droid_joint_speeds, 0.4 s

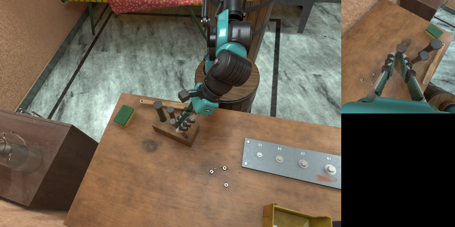R joints -8 -8 104 -35 73 81, 717 -111 201, 36 -50 -79, -90 -42 -14, 16. Camera 966 17 803, -41 -25 -88, -26 95 -15

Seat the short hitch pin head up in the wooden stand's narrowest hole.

[-0.33, -0.26, 0.20, -0.58, 0.06, -0.10, 1.00]
